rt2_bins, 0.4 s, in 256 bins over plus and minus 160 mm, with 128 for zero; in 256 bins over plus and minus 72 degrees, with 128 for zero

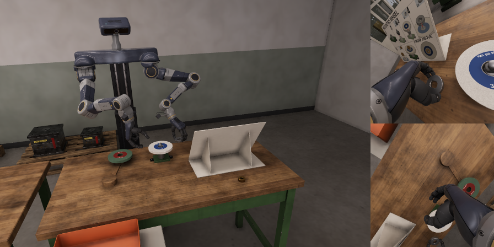R 572 91 218, 3 76 -65, -2 -64 -76, 44, tips 15 17 124, 24 77 125, 7 76 125, -10 40 66, -22 38 59. L 351 326 98, 0 1 -100, -77 -64 -1, 51, tips 15 -13 124, 24 -79 125, 6 -80 125, -10 -42 56, -22 -41 51. Base. Camera 1738 47 782, -90 21 -38, 24 97 -3

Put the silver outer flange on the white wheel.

0 128 128 128 128 128 128 138 128 128 128 128 128 128 128 128 128 128 128 128 128 128 128 152 76 157 128 128 128 158 128 128 128 128 128 128 128 128 128 128 128 128 128 128 128 128 128 128
